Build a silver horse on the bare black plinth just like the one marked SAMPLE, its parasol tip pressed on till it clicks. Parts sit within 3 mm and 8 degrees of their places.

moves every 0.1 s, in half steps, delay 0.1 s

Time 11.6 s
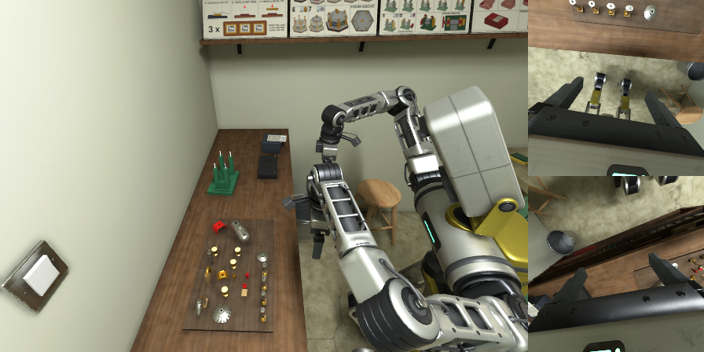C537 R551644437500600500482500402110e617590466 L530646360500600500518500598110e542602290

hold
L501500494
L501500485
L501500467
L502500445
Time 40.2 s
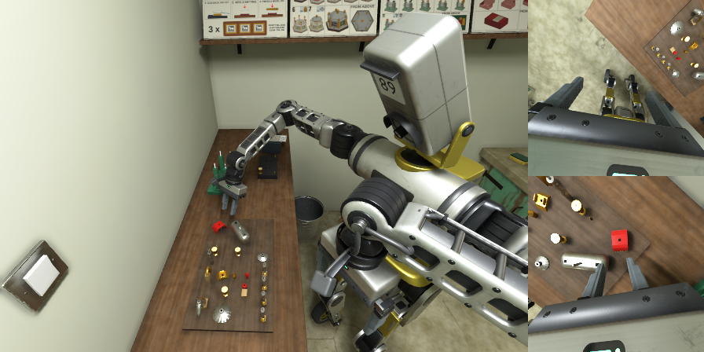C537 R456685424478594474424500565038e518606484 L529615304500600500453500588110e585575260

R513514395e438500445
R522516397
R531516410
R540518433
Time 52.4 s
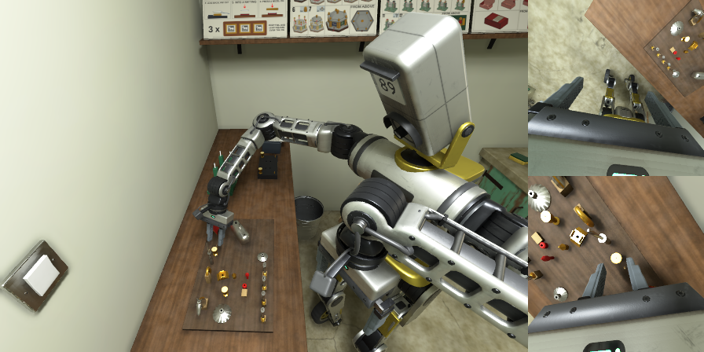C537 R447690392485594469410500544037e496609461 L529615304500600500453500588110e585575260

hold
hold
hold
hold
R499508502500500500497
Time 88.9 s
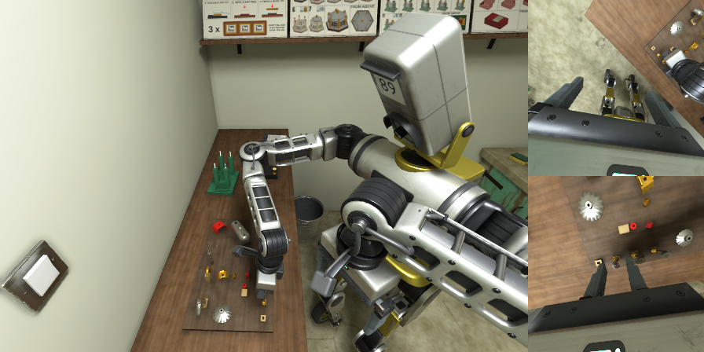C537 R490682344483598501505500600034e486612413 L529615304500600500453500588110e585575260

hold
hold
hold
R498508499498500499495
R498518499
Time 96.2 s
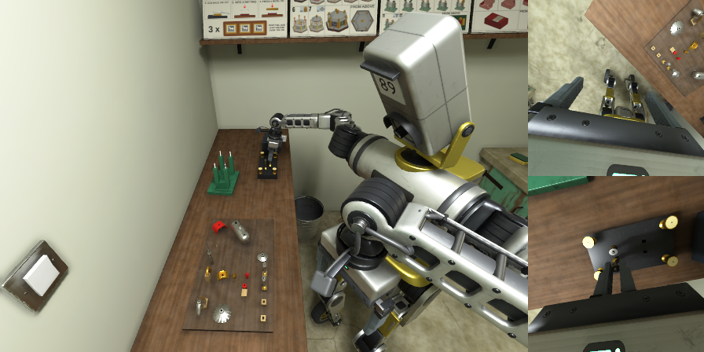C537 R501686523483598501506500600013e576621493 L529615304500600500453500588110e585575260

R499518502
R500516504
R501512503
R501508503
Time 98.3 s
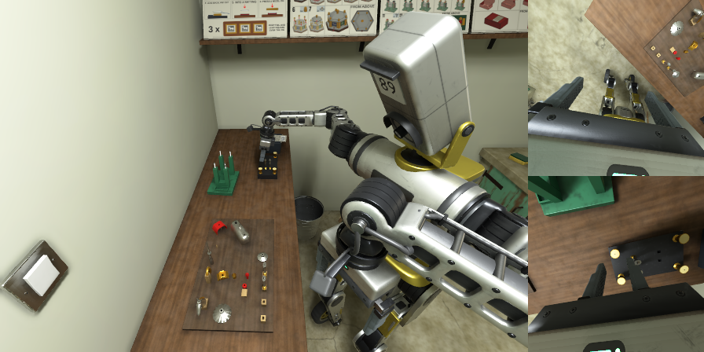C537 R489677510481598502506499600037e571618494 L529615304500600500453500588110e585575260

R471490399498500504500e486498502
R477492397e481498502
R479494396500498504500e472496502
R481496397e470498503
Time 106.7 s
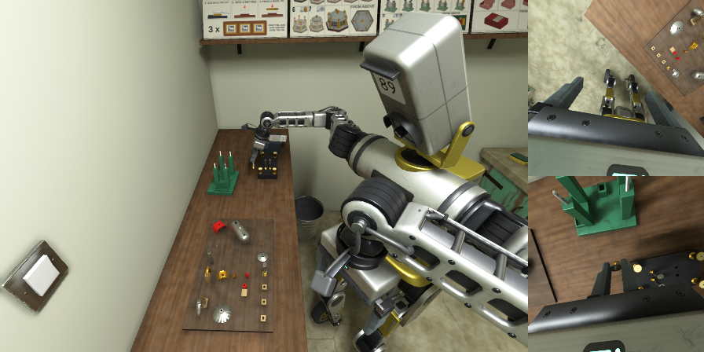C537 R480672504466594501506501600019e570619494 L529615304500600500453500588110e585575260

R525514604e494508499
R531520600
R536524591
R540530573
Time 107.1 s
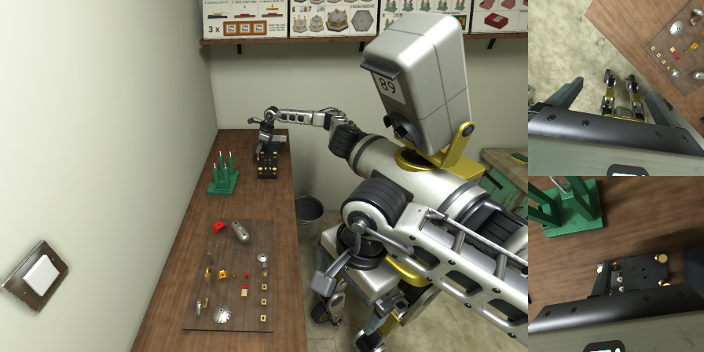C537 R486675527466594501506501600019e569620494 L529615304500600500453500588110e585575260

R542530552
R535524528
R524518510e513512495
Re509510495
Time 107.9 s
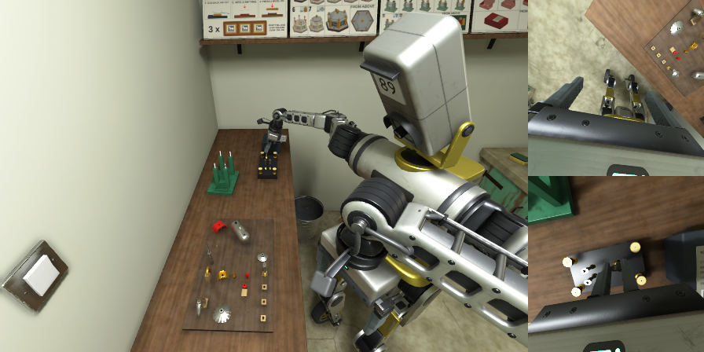C537 R496683539466594502506500600019e570623493 L529615304500600500453500588110e585575260

R500508500503500499500
R498514499
R498518499502500501500
R498520499
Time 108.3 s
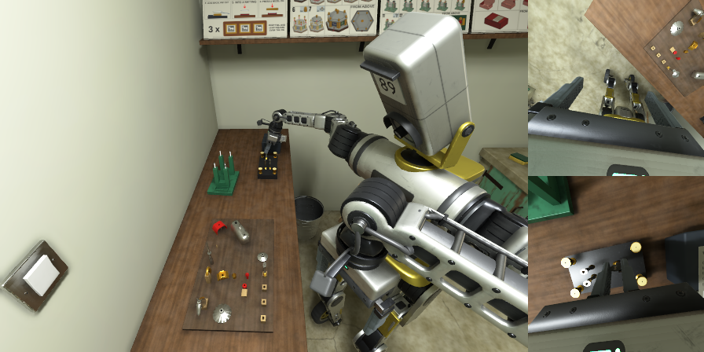C537 R496684539466594503506499600019e570623493 L529615304500600500453500588110e585575260

R499518502
R501516503
R501512503
R500508500
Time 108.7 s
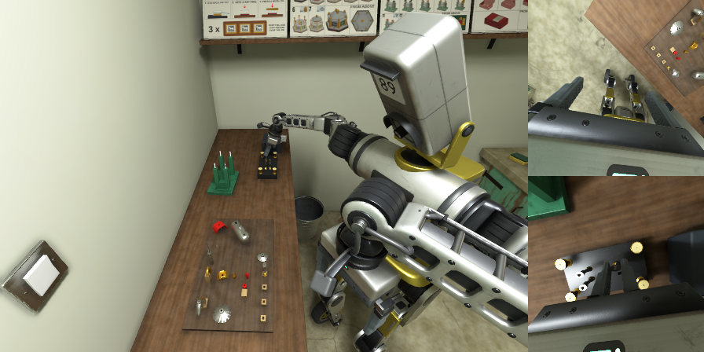C537 R496689540466594503506499600019e570625493 L529615304500600500453500588110e585575260

hold
hold
hold
R500500500500500500510
hold
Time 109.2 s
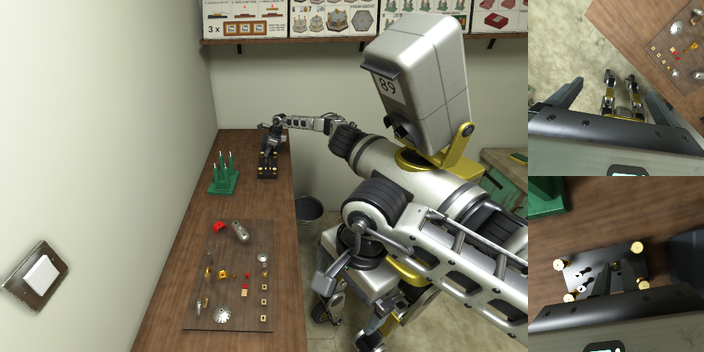C537 R495689540466594503506499600019e569625493 L529615304500600500453500588110e585575260

hold
hold
R500494500
R500482500
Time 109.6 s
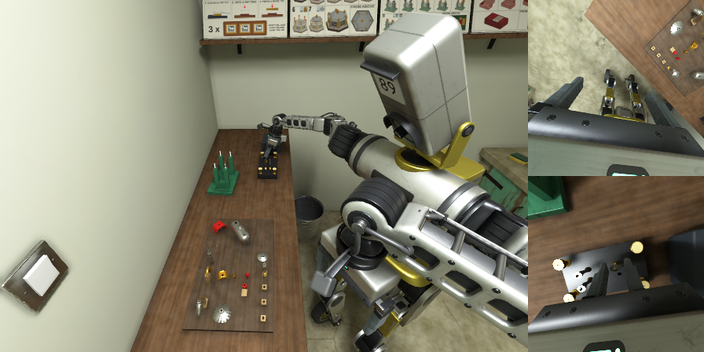C537 R496689540466594503506499600029e570625493 L529615304500600500453500588110e585575260

R500470500
R502460501
R489460495500500500508e498490504
R468468484
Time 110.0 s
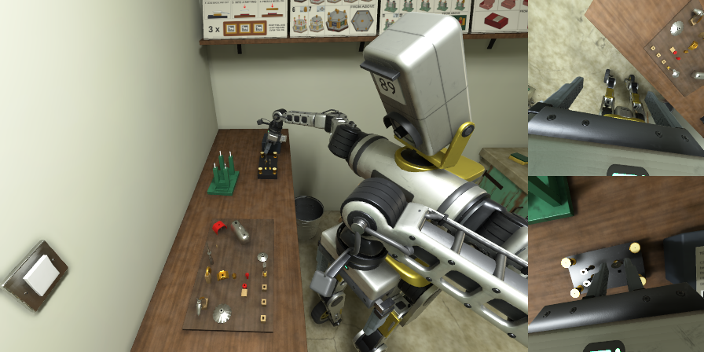C537 R496682540466594504506498600029e571622493 L529615304500600500453500588110e585575260

R453476459
R451478432498500499500
R458482413e502494501
R466486401e507500499
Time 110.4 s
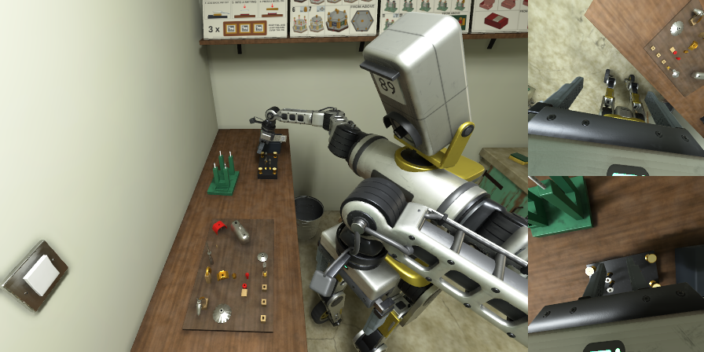C537 R486677528466594503506499600037e569620494 L529615304500600500453500588110e585575260

R472490397e507500499
R478492396
R482494395
R485494395498498499500e492494503
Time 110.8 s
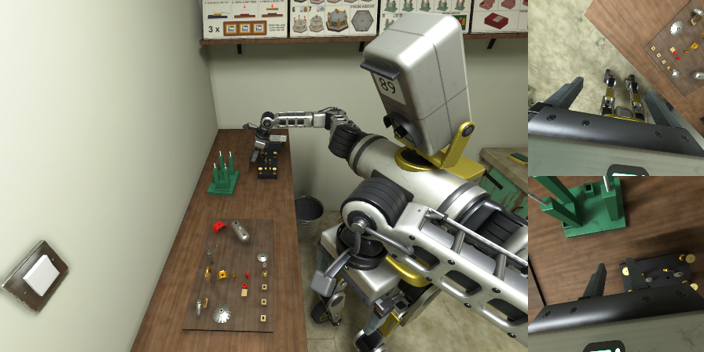C537 R480674505466594503506499600037e570619494 L529615304500600500453500588110e585575260

R486496393e486502502
R488498392e479498503
R490498393e471494504
R494498395e465496503
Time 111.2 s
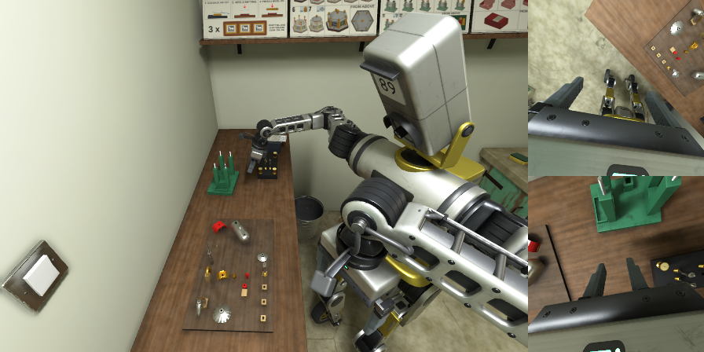C537 R477674482466594503506499600037e566618495 L529615304500600500453500588110e585575260

R495498393e456494503
R496500394e446494500
R499502393e436492498
R499502393497498501500
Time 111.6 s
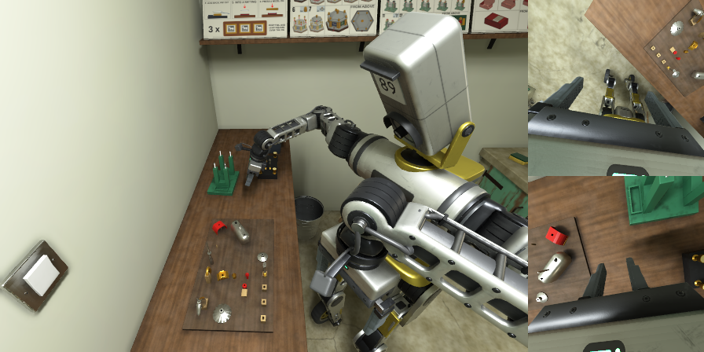C537 R475673458466594503506499600037e556617495 L529615304500600500453500588110e585575260

R501502394
R503502394498500499500
R503502394
R503504394
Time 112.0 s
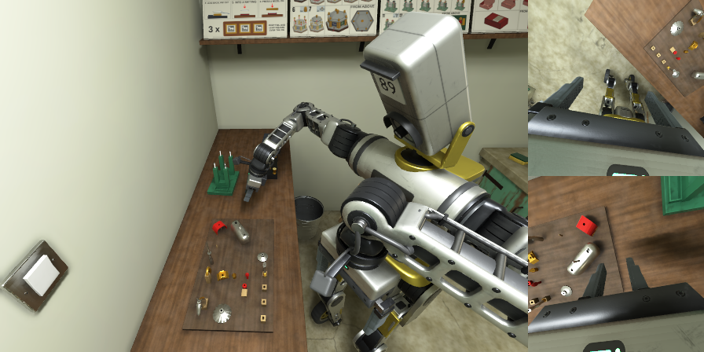C537 R475674434466594502505500600037e537612493 L529615304500600500453500588110e585575260

R507504394
R510504393e394470426 Le500500500
R513506393
R514508393
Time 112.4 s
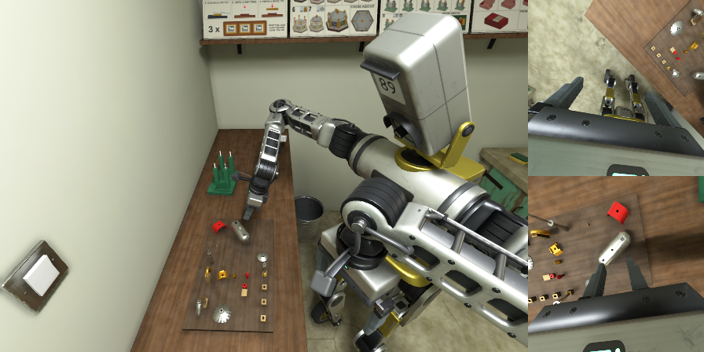C537 R477675410466594502505500600037e512603479 L529615304500600500453500588110e585575260

R515506396
R520508396e432492393
R524508396498498499500e444492388
R531512400
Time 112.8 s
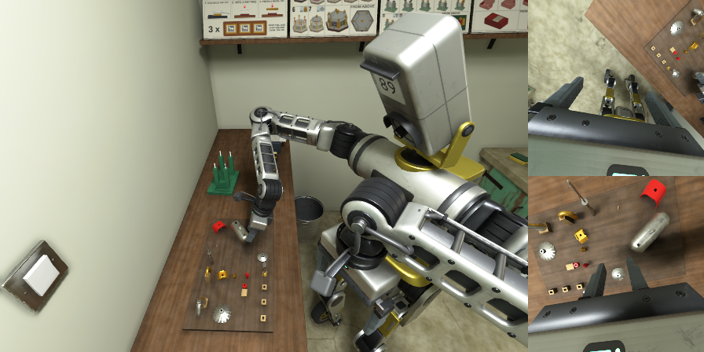C537 R480677387466594502505500600037e494601457 L529615304500600500453500588110e585575260

R538514414
R541514433
R539512457
R530508479
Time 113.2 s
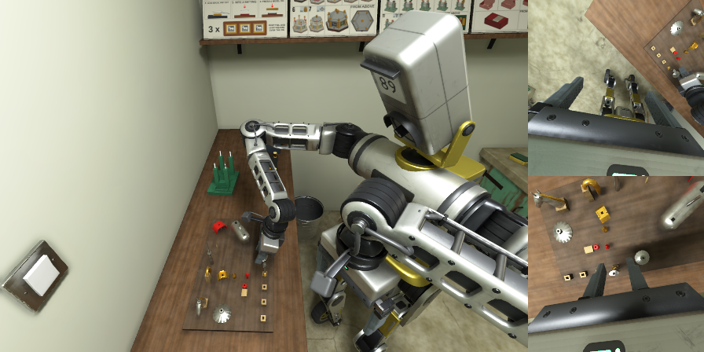C537 R489680369466594501504500600037e486603435 L529615304500600500453500588110e585574260

R520506492
hold
hold
hold
R499508502500500500497
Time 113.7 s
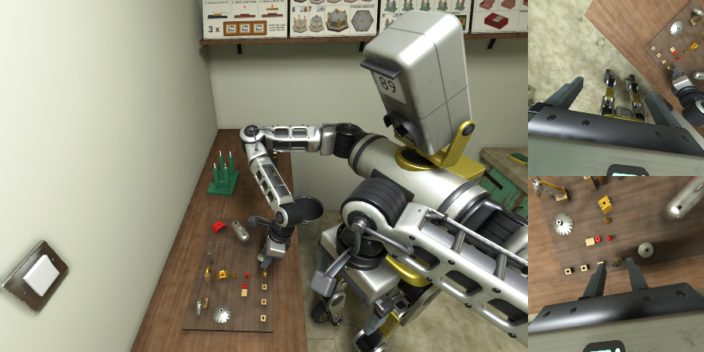C537 R492681368466594501504501600037e486604430 L529615304500600500453500588110e585574260

R498520499e500506491
R498530499502500501500e499512488
R498534499e500516487
R500528500
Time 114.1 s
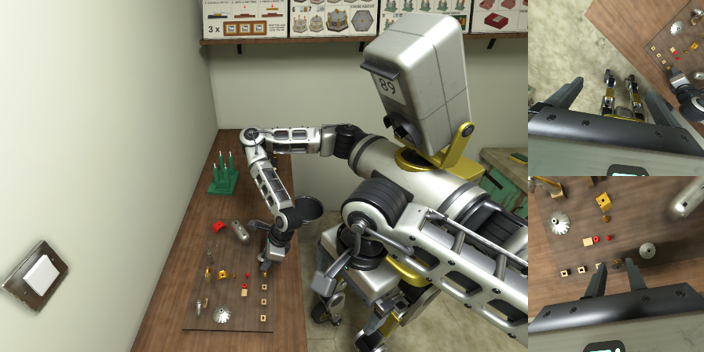C537 R492686367466594501504500600034e486606429 L529615303500600500453500588110e585575260

R500518500
R500510500
hold
hold
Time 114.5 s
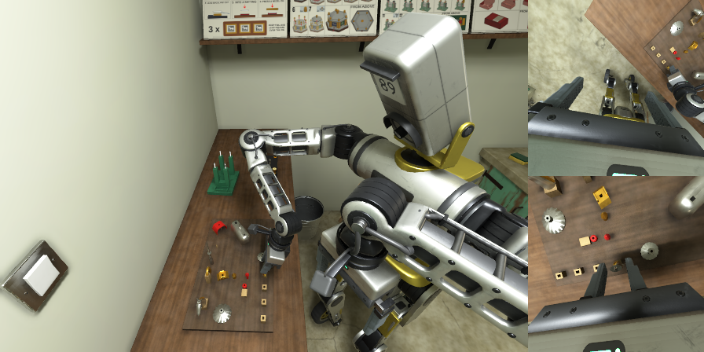C537 R492689367466594501504500600034e486608428 L529615304500600500453500588110e585575260

R500498500500500500494
hold
R500500500500500500494
hold
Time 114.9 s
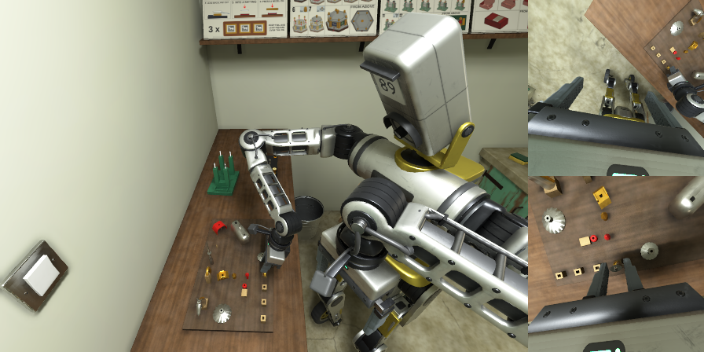C537 R492689367466594501504500600022e486608428 L529615304500600500453500588110e585575260

R500500500500500500494
hold
R500500500500500500494
hold
R500500500500500500494
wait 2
R500492500
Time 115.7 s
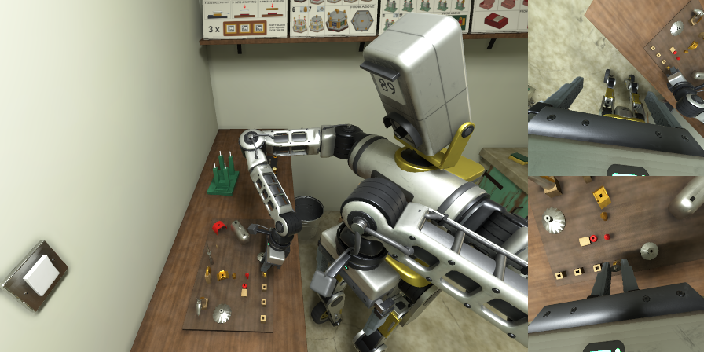C537 R492689367466594501504500600019e486608428 L529615304500600500453500588110e585575260

R503480499
R503470499
R498462499
R487448505
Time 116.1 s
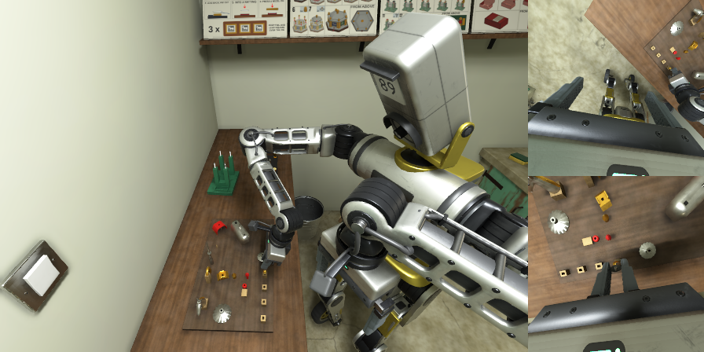C537 R492684367466594501504500600019e486607428 L529615304500600500453500588110e585575260

R476434513
R470422525e509452549
R467416540e517450562
R469418554
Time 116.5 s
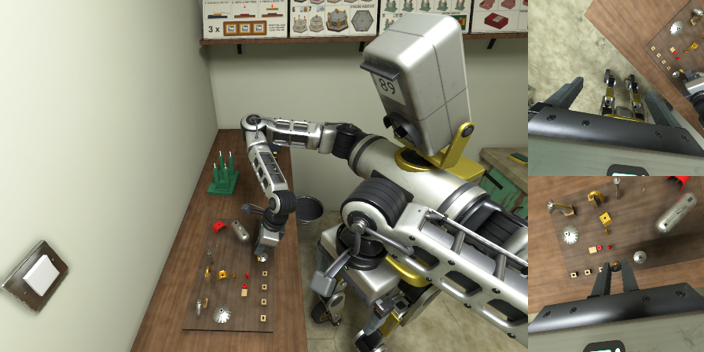C537 R487669372466594501504500600019e487598436 L529615304500600500453500588110e585575260

R473426565
R476434575
R480440582500502500500
R484448588
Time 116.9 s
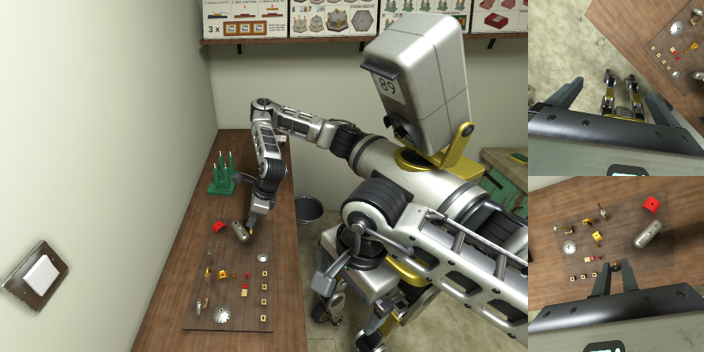C537 R481653387466594501504501600019e494592455 L529615304500600500453500588110e585575260

R485454590
R487460594
R490464598
R494470599
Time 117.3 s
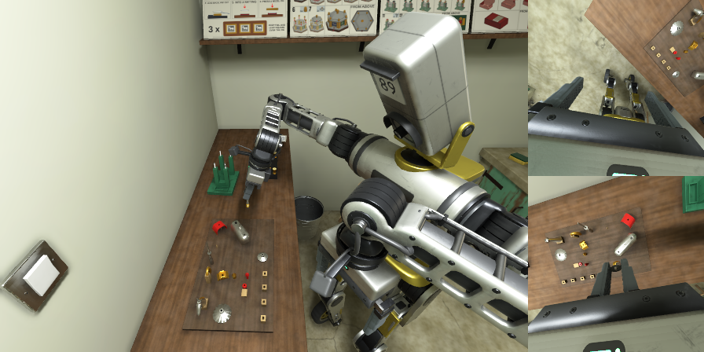C537 R478643408466594501505501600019e508596476 L529615304500600500453500588110e585575260

R495472600
R495476600
R497480601e576552535
R499484602
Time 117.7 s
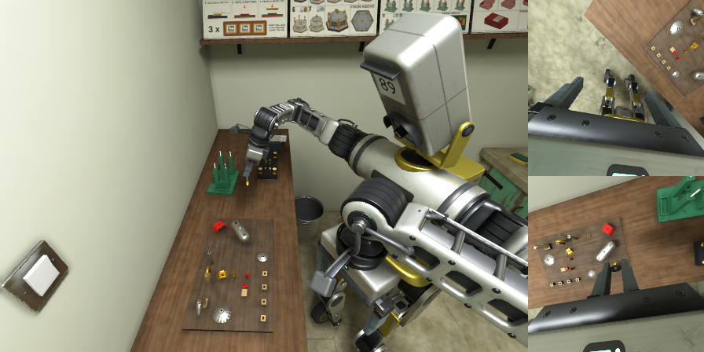C537 R478637430466594501505501600019e527606489 L529615304500600500453500588110e585575260

R499486602
R500490605
R503494604e571518515
R505496603502502501500e575496515
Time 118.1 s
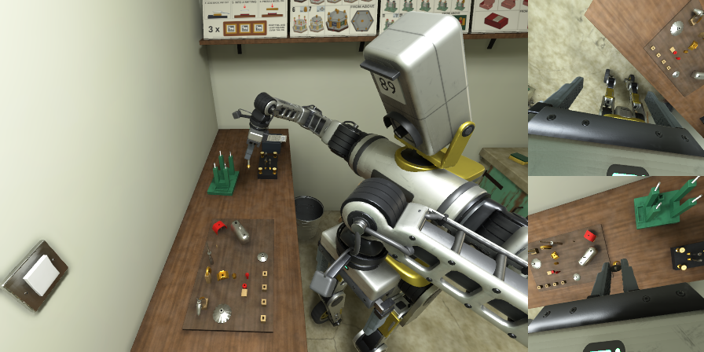C537 R478634453466594501505501600019e543616494 L529615304500600500453500588110e585575260

R507496604e566492510
R509500605e560500505
R509504605e555494502
R509508605
